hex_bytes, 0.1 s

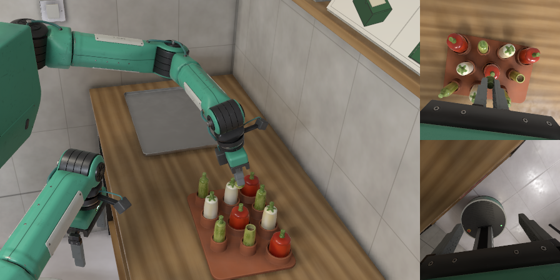R -229 814 752, 0 100 0, -19 0 -98, 110. L 118 816 993, 24 97 6, 25 0 -97, 11. Base. Camera 1854, 3 57 82, 100 -5 0

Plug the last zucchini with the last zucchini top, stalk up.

7FF8058008008008000007C99398317FD80880CEED800800800
